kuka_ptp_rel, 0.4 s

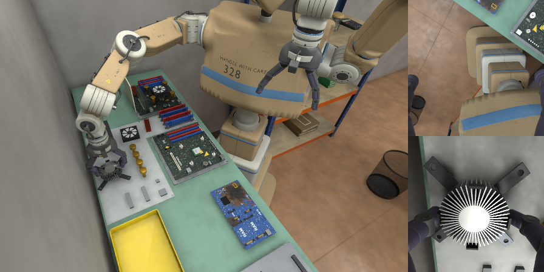R joints 98 16 -130 43 -66 31 -24, 527 -331 27, 0 0 -100, -83 56 0, 68, tips 0 -45 146, 0 40 146. L joints 161 17 -111 109 -69 62 -89, 279 153 352, 0 0 -100, 0 -100 0, 126, tips 0 75 146, 0 -74 147. Torso joints 458. Base. Camera 846 180 719, -64 -30 -71, -45 89 3

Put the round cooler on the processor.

R: PTP_REL {A1 4.75, A2 3.03, A3 4.08, A4 8.29, A5 -4.06, A6 -3.48, A7 2.22}
R: GRIP(53.5)
R: SET_thumb({thumb_x 0.0, thumb_y -1.0, thumb_z 1.0})
R: SET_index({index_x 0.0, index_y 0.5, index_z 1.9})
L: PTP_REL {A1 0.03, A2 0.04, A3 0.07, A4 0.09, A5 0.01, A6 0.00, A7 0.09}
